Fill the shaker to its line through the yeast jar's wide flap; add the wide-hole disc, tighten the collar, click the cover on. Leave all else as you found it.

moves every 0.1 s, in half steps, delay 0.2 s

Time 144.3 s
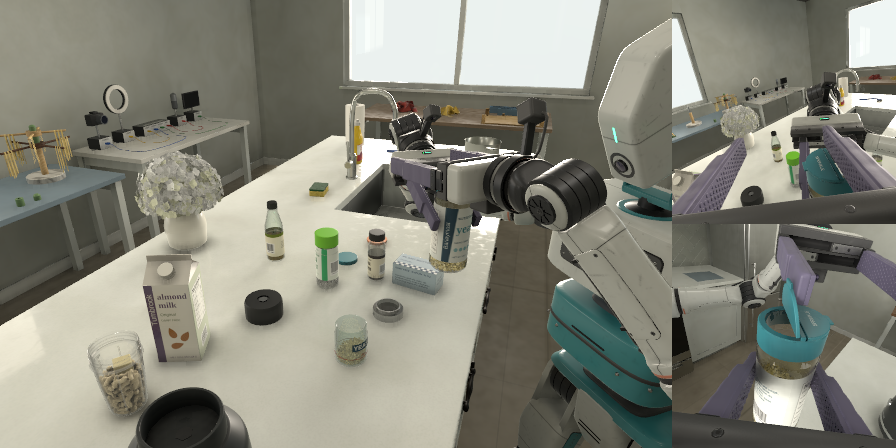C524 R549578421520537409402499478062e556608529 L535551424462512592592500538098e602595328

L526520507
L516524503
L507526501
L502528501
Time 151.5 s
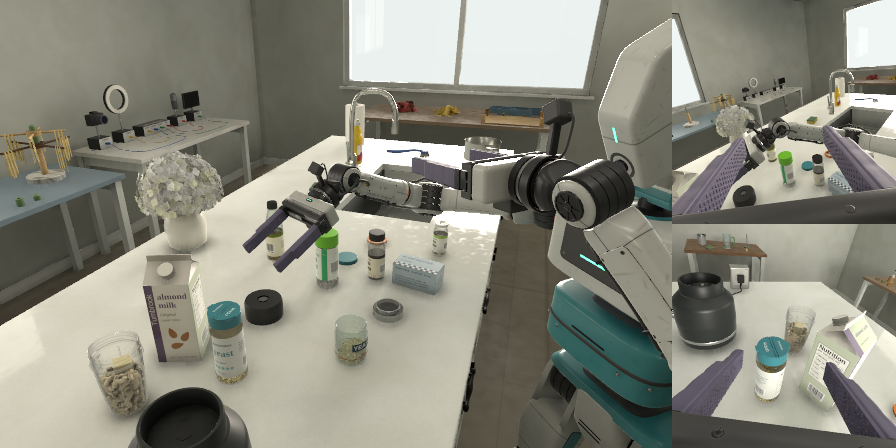C524 R461613460433546442434499575102e562612538 L543552426462512592592500538098e605596324

R561486592509528487500
R561490592507530485500
R561496592506530484500
R561498592506530484500
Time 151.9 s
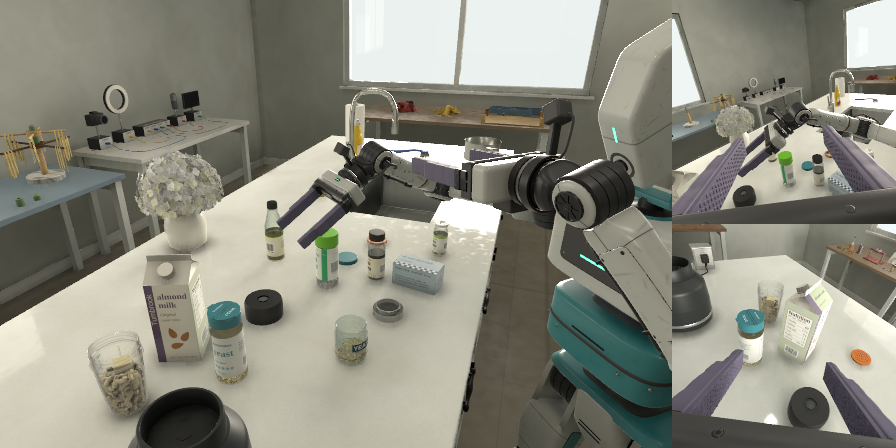C524 R475609480426555461453499588102e573606551 L543552426462512592592500538098e605596324

R561502595506530484500
R561506595504532483500
R561512595504532483500
R560516596502532483497
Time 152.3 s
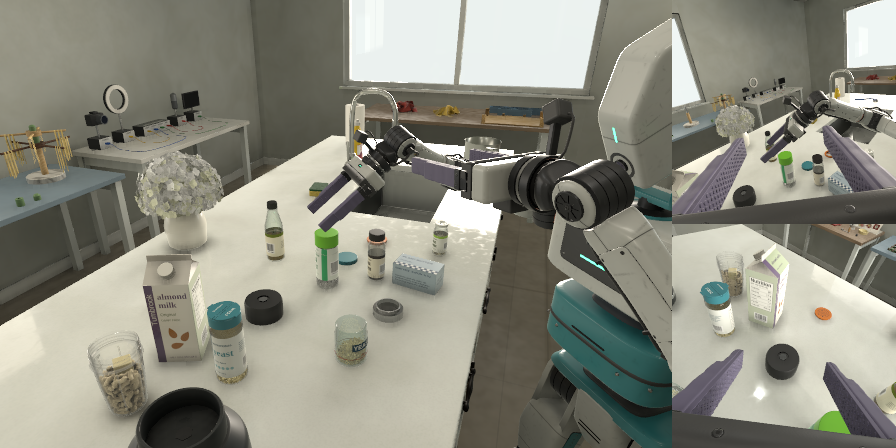C524 R489609501426564481475500597102e584602560 L543552426462512592592500538098e605596324

R560520596502532483500
R560524593502532483500
R558528592500532482500
R558530592499532483500
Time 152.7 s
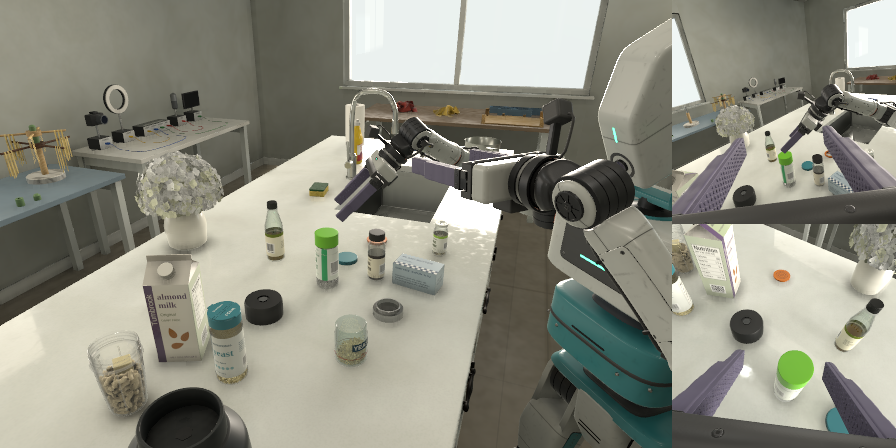C524 R502613522432573500500500600099e596598566 L543552426462512592592500538098e605596324

R557534594497534482500
R555538592496534483500
R552542590496532483500
R552544587495532485500e553492506
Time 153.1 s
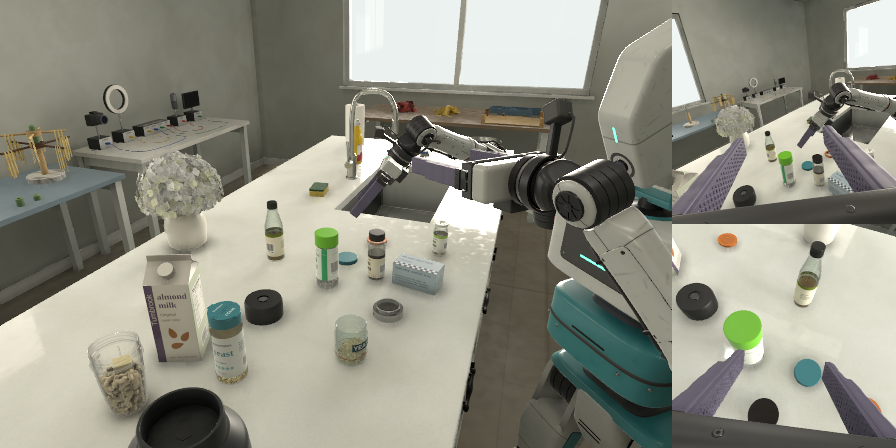C524 R515620543444581514525500597099e610594570 L543552426462512592592500538098e605596324

R550548586495532485500
R550550586493532486500
R549554584493532486500
R546556582493532486500
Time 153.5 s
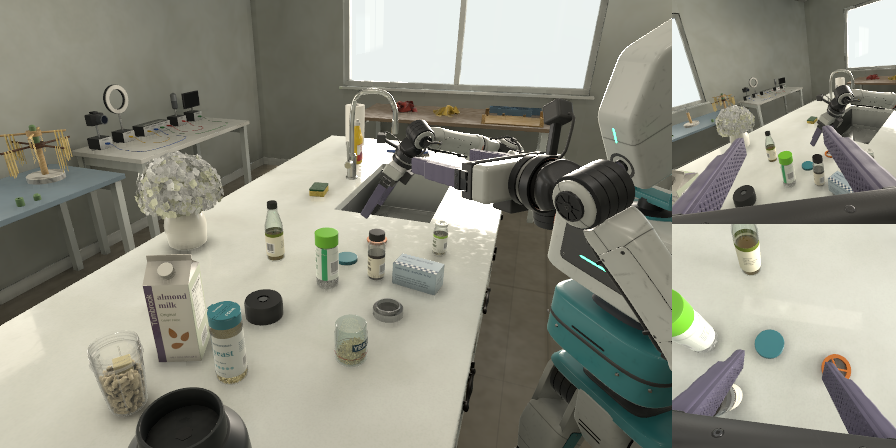C524 R526630562458588523548500588099e622591571 L543552426462512592592500538098e605596324

R543556576492530488500
R539554571492528491500
R530542554494520492500
R520528535497514495500
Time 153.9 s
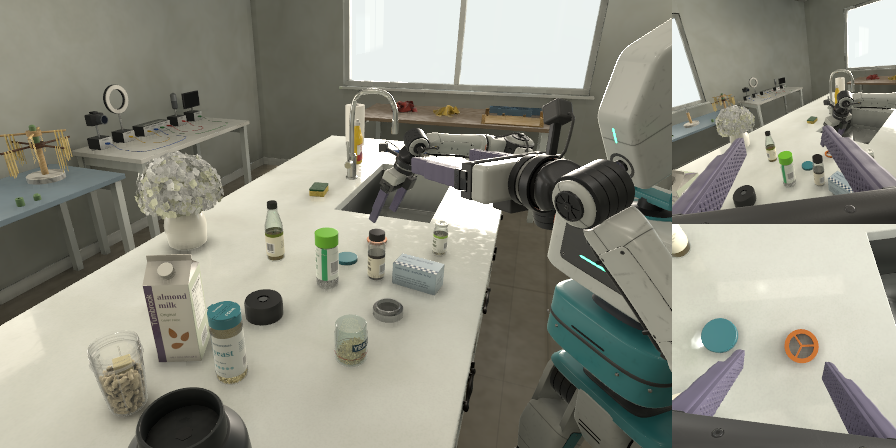C524 R536642580472593525567500574099e629589571 L543552426462512592592500538098e605596324

R510514516
R503504505500502500500
hold
hold
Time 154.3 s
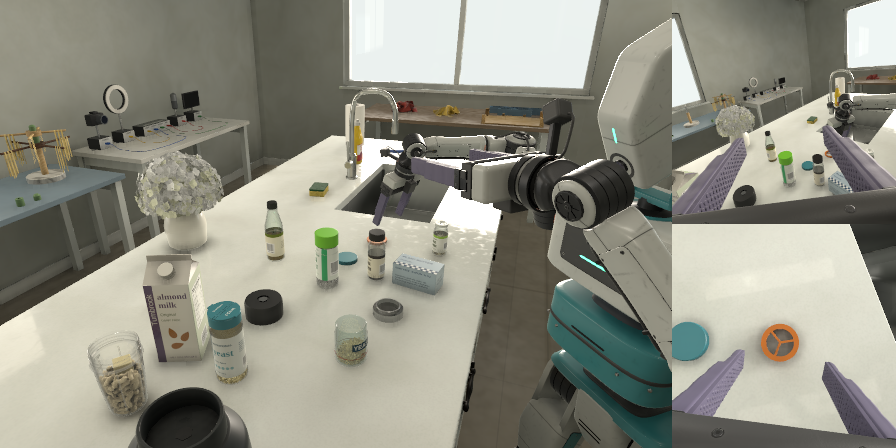C524 R540648587477594525573500568099e631588571 L543552426462512592592500538098e605596325

R492514503
R482532508
R473552516e473514503
R469564521e468520504
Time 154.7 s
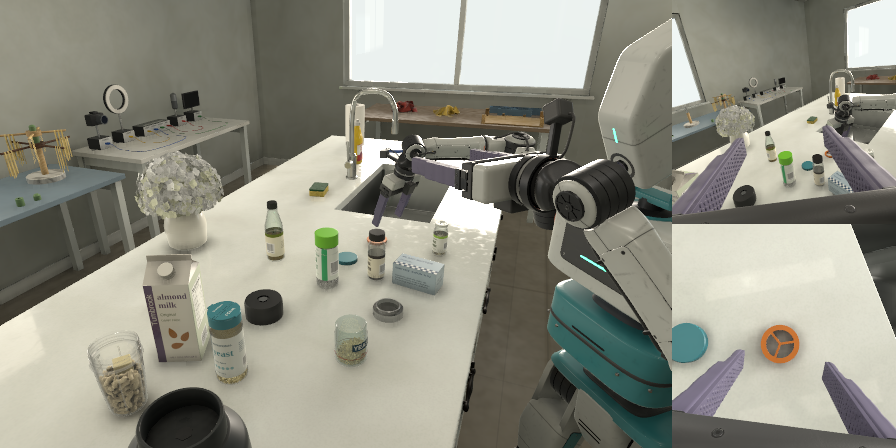C524 R539650587477594525574500568099e630588571 L543552426462512592592500538098e605596325

R473560519
R481550516
R488540511500502500500
R491530508
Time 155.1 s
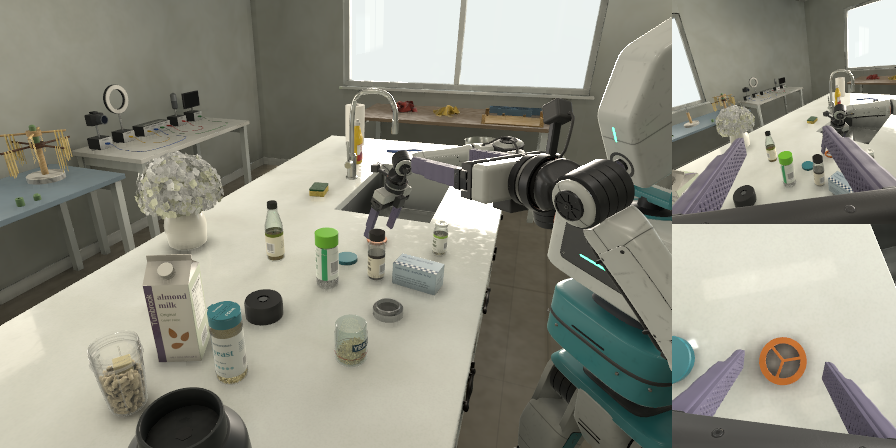C524 R533663591477594525573500568099e624591571 L543552426462513592592500538098e606596324

R495518503
hold
hold
hold
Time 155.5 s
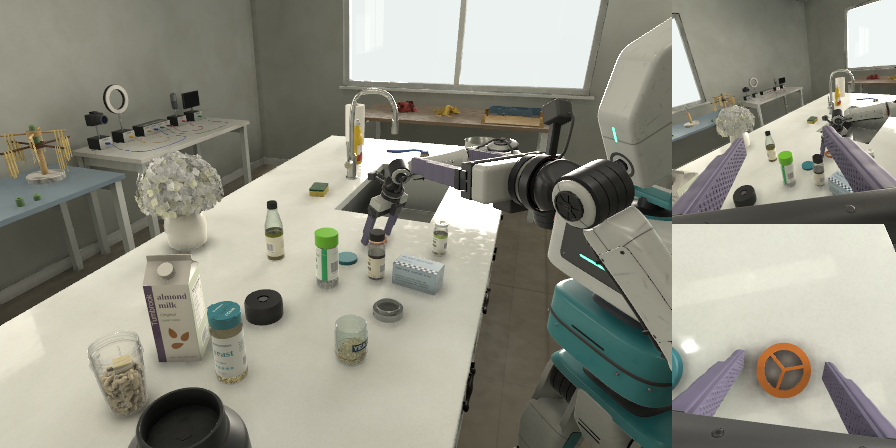C524 R532669593478594525574500567099e621592571 L543552426462513592592500538098e606596324

R500500500500500500463
hold
hold
hold
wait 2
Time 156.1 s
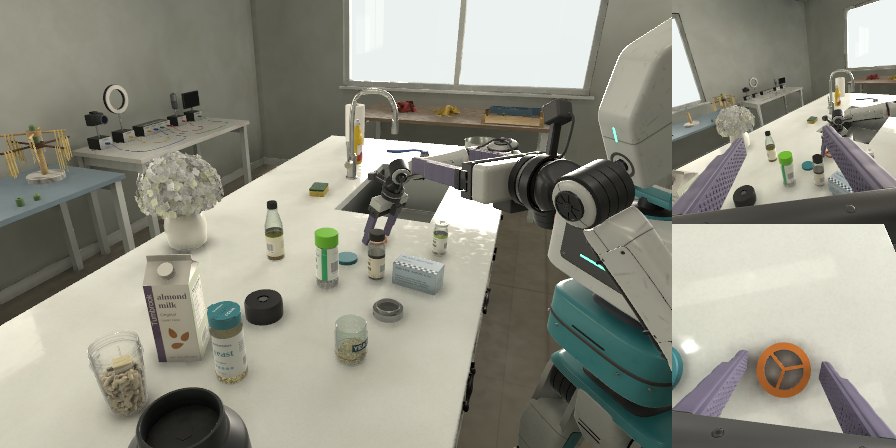C524 R532669593478594525574500567080e621592571 L543552426462512592592500538098e605596324

R500496500
R500482500500500500494
R500462500
R500440497500498500500
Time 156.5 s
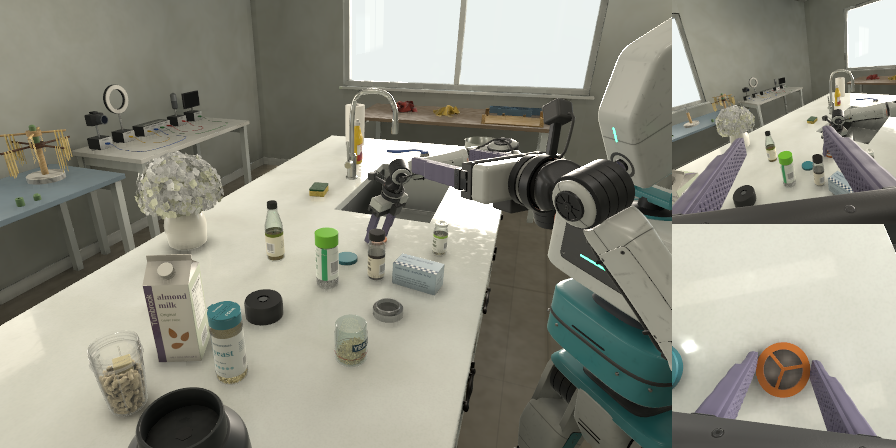C524 R532668593478594525574500567067e621592571 L543552426462512592592500538098e605596324

R501424493500496500500
R502416483500490500500
R500416469500482500500
R502418454500474500500e507508501
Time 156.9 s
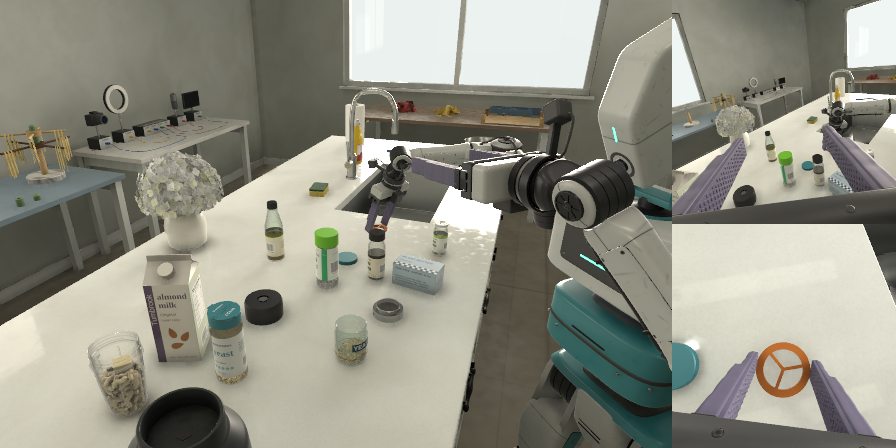C524 R532656592477594525573500568066e622591571 L543552426462512592592500538098e606596324

R501422443500468500500e502510501
R501430435500466500500
R500440429498466499500
R498448422498464499500
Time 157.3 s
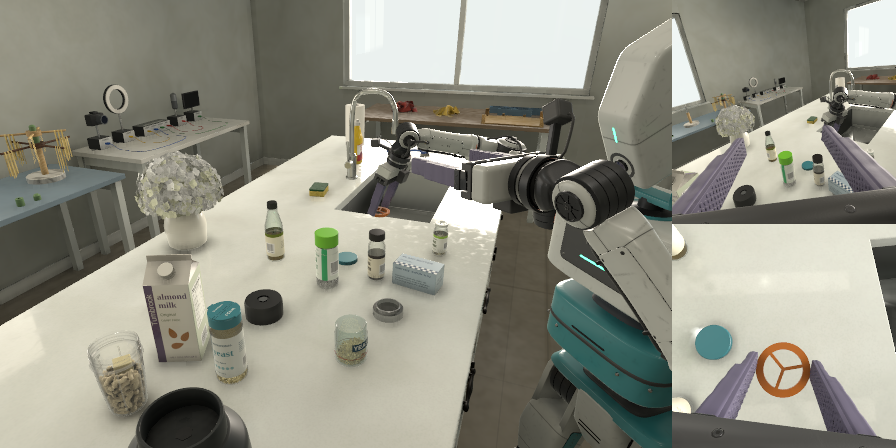C524 R532637583472594520559500581066e624591571 L543552426462512592592500538098e605596324

R495454417498464499500
R493464413500466500500
R493470407500466500500
R494478403498464499500
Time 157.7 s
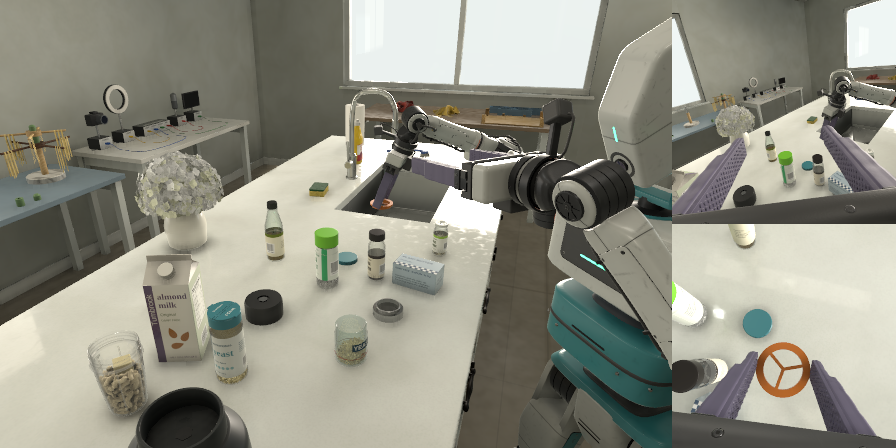C524 R532625566468594512535500594066e621592571 L543552426462512592592500538098e606596324

R492484398498464499500
R491492397500466500500
R489498396500468500500
R489502396497470500500
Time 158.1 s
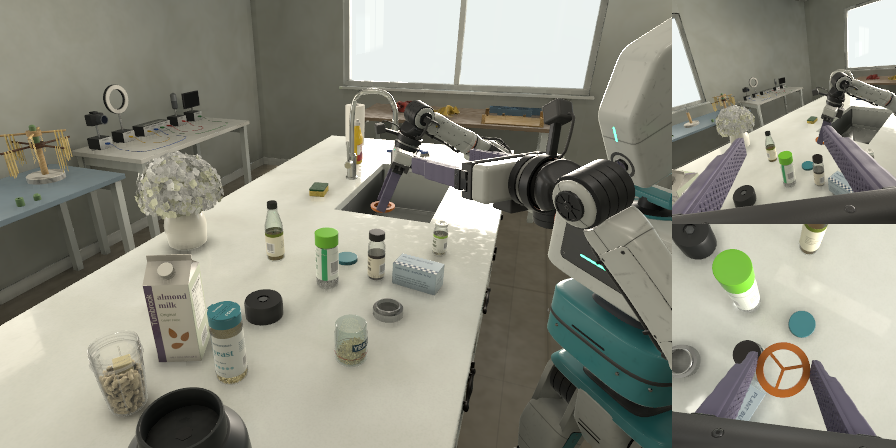C524 R530620544466594503508499600066e611594570 L543552426462512592592500538098e606596324

R489506396497470500500
R488510397498470499500
R489514399500470500500
R489516399500472500500
